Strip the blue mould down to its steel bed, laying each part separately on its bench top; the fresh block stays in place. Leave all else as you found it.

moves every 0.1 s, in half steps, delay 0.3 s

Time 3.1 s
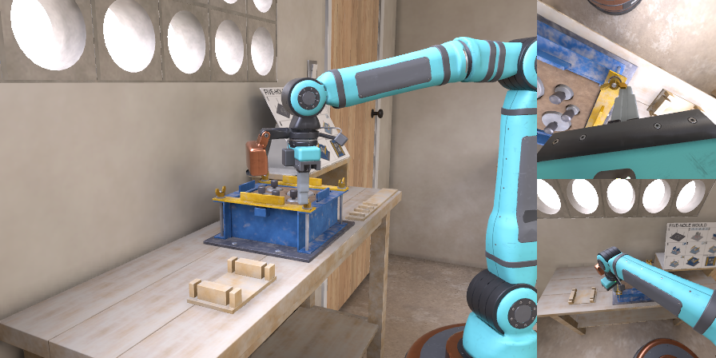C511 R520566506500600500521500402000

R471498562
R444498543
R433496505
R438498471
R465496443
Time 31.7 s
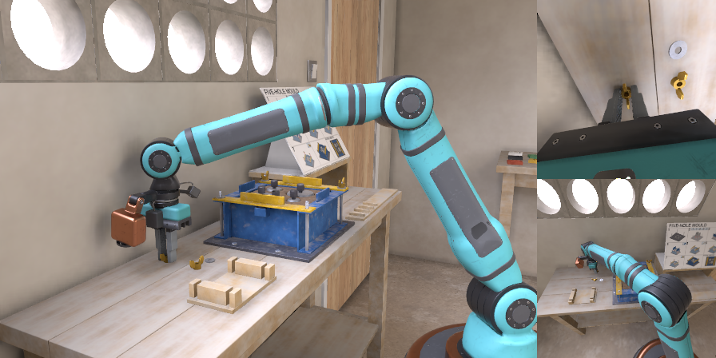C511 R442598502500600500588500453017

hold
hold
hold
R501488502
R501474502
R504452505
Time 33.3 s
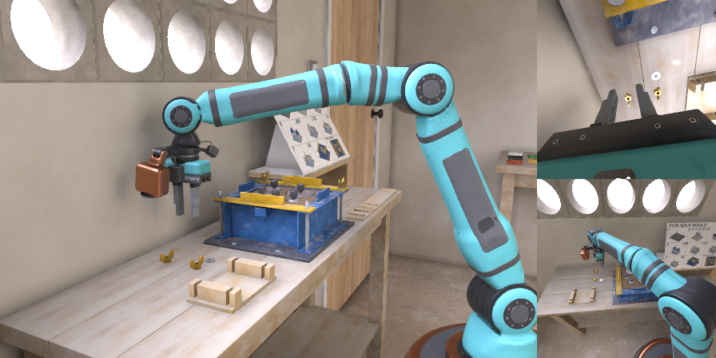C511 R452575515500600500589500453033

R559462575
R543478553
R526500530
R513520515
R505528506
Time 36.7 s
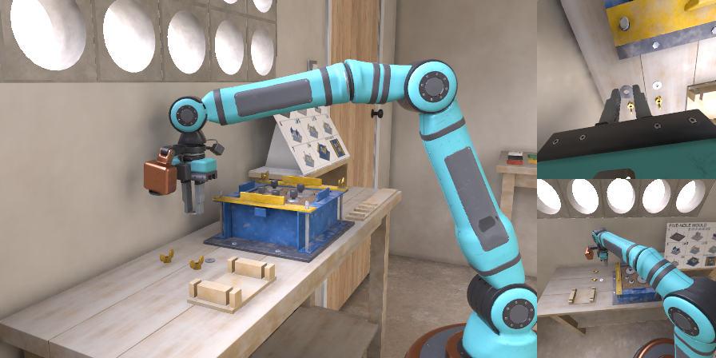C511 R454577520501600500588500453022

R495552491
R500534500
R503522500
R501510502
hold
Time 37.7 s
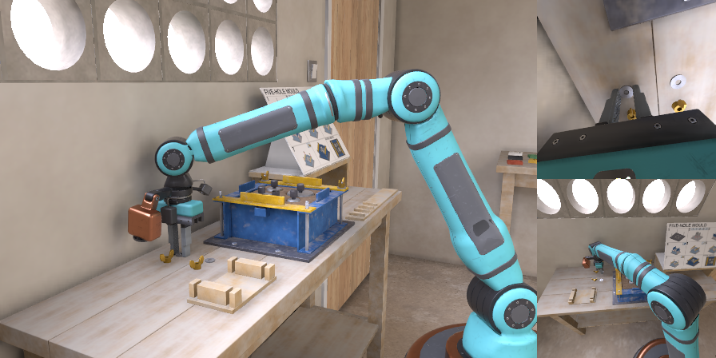C511 R447598512500600500588500453022

R504496502
R504484502
R505466506503502500500
R516436518506502500500
R527412535510502499467
R539394551513502500500
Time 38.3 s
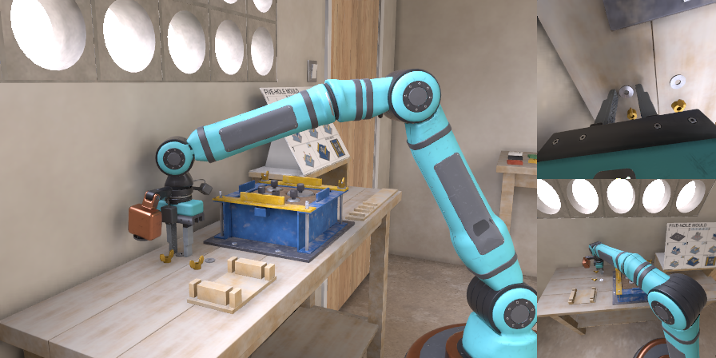C511 R447598512500600500588500453032

R546390560513504500500
R552392566513504500500
R556398571513504500500
R559406578514504501500
R563414586514504501500
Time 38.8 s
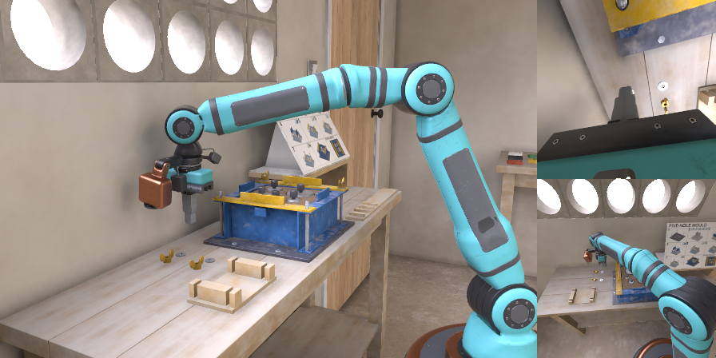C511 R454578521500600507587503452000

R568426592513504500500
R572438596514502498500
R577452602513502500500
R579462604513502500500
R581470607510502499500
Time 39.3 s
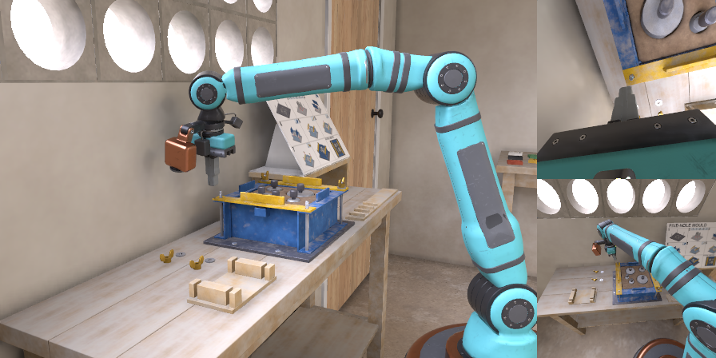C511 R466560539500599517586509450000

R581478607508502501500
R581486607507502499500
R581490607506502500500
R581496607
R580502605503500500500
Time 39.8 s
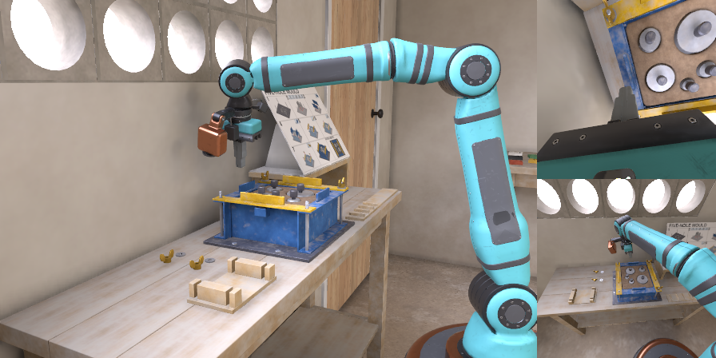C511 R483553562500597524585512449000

R572510596503500500500
R562524581
R541542554
R525556529
R511554509
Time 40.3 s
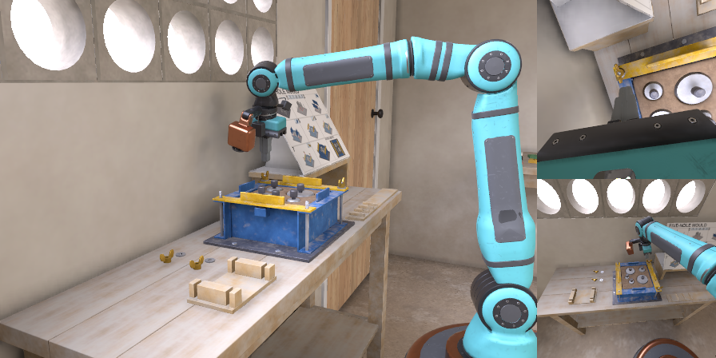C511 R498553582500597526585514449000

R504542502
R503522500
hold
hold
hold
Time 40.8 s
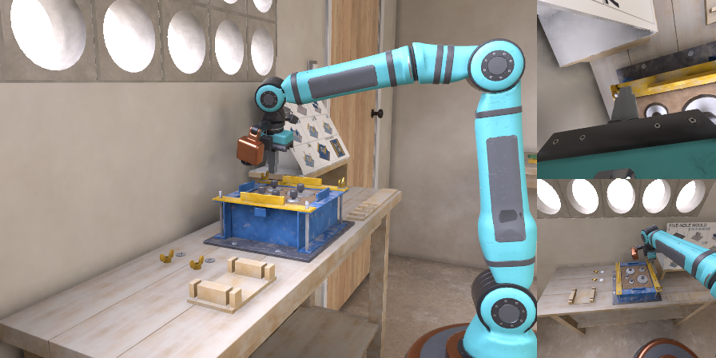C511 R503564590500596527585514449000

hold
hold
R502498499
R500498497
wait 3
R501498526
R495498549
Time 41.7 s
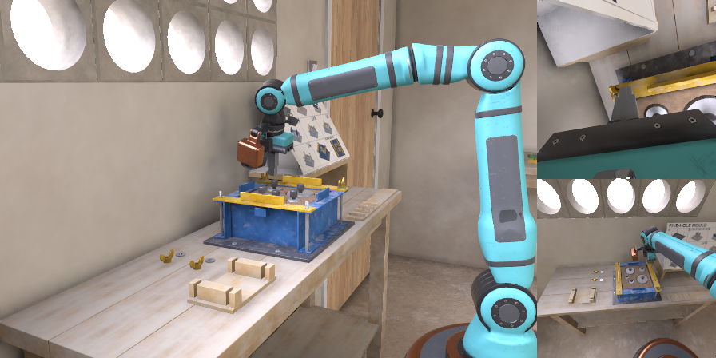C511 R503565590500596527585514449000

R472498556
R449498539
R434498503
R437498472503502500500
R463496442
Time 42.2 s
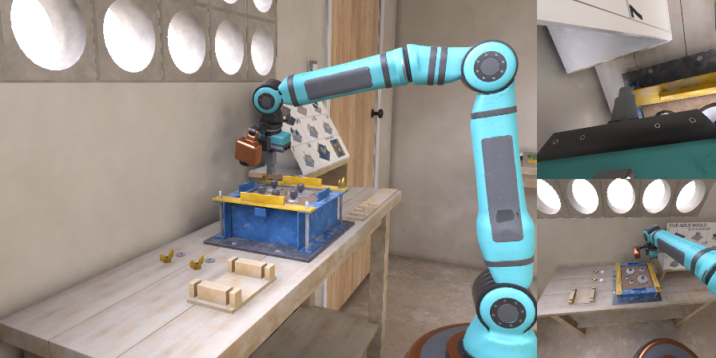C511 R501565595500596526585514449000

R493496430
R532496436
R557496456
R572496491
R566496525
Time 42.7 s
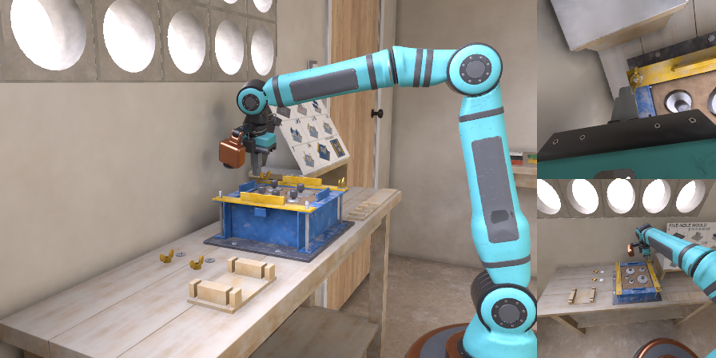C511 R491565589501596528585514449000

R543498556
R512498569
R475498563
R447498546
R434498509
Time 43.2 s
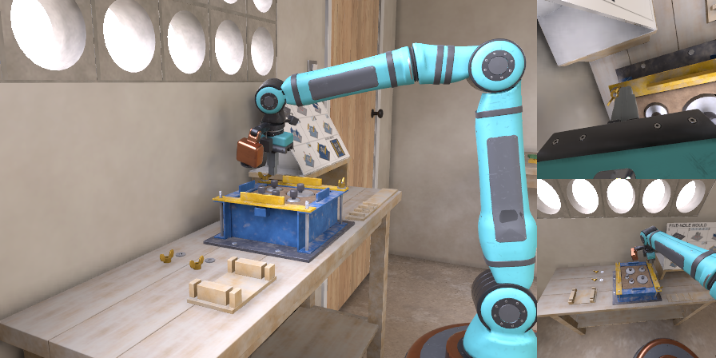C511 R503565591500596527585514449000

R435498477
R460496444
R489496428
R526496435
R555496453
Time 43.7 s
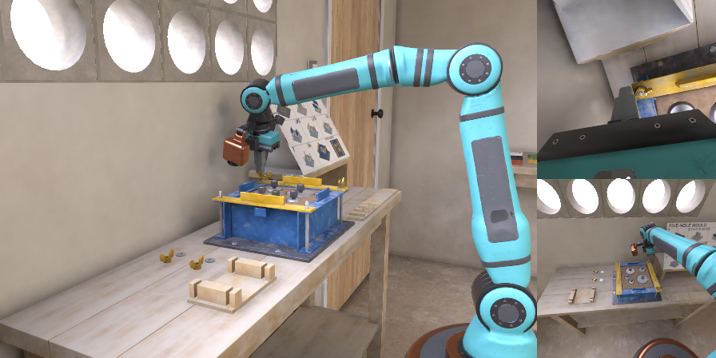C511 R492565595501596527585514449000

R569498488
R569498520
R547498552
R517498569
R478498566
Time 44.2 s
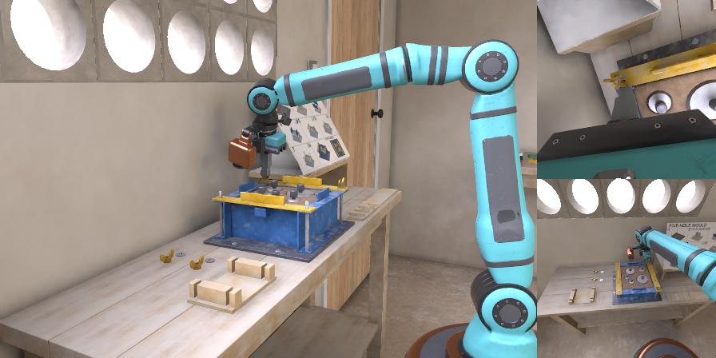C511 R498564585500596528585515449000

R449498549
R434498512
R435498479
R457496447
R485496431
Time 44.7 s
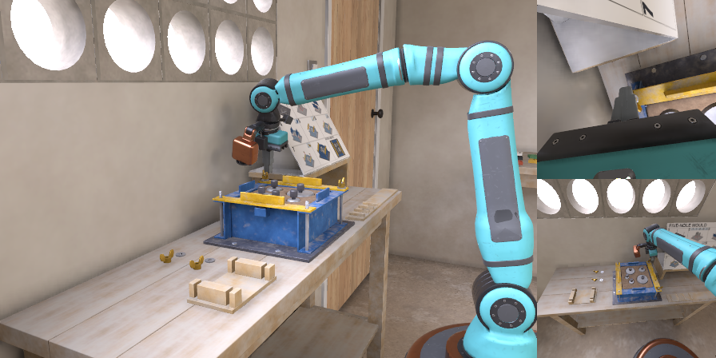C511 R498564597501596527585514449000

R524496432
R552496450
R568496484
R570496517
R550498549
